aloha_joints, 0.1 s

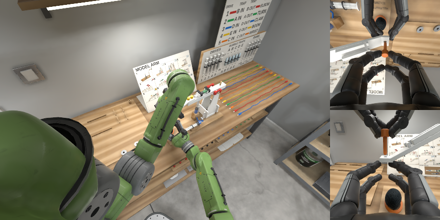R joints -34 -7 40 45 126 -42 -18, 507 252 133, 40 91 8, 91 -40 3, 15, tips 18 -16 146, 18 15 146, -18 16 146, -18 -16 146. L joints -3 -20 85 61 34 -144 20, 515 269 226, 23 36 -90, -87 49 -2, 11, tips 18 13 147, 18 -14 147, -18 -7 144, -18 6 144. Torso joints 765. Base. Head 29 49. Camera 101 39 759, 58 32 -75, 48 -88 0
[-0.055, -0.358, 1.491, 1.063, 0.585, -2.522, 0.350, 0.09, 0.018, 0.013, 0.147, 0.018, -0.014, 0.147, -0.018, -0.007, 0.144, -0.018, 0.006, 0.144, -0.596, -0.123, 0.702, 0.784, 2.201, -0.727, -0.320, 0.12, 0.018, -0.016, 0.146, 0.018, 0.015, 0.146, -0.018, 0.016, 0.146, -0.018, -0.016, 0.146, 0.765, 0.000, 0.000, 0.000, 0.501, 0.848]

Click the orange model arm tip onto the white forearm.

[-0.065, -0.367, 1.476, 1.080, 0.561, -2.507, 0.342, 0.00, 0.018, 0.007, 0.144, 0.018, -0.004, 0.143, -0.018, -0.006, 0.143, -0.018, 0.004, 0.143, -0.596, -0.123, 0.702, 0.783, 2.201, -0.727, -0.320, 0.12, 0.018, -0.016, 0.146, 0.018, 0.016, 0.146, -0.018, 0.016, 0.147, -0.018, -0.016, 0.147, 0.765, 0.000, 0.000, 0.000, 0.503, 0.848]
